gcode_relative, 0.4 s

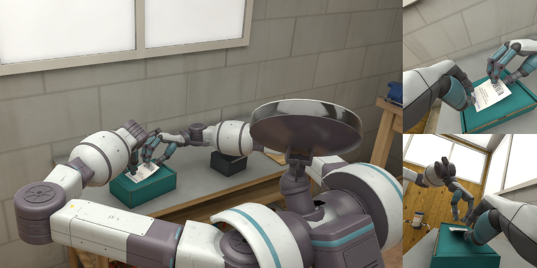R 868 28 933, -21 77 -61, 23 64 73, 13, tips 22 40 153, 30 73 154, 6 73 154. L 841 128 942, 6 -21 -98, -99 -17 -2, 11, tips 22 -42 153, 30 -74 154, 6 -74 154. Base. Camera -423 693 1784, 73 -51 -45, -55 -83 5

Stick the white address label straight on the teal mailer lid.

T2 G91 G1 X2.6 Y-14.1 Z-25.1 A5.5 B0.7 C0.1 S11.2
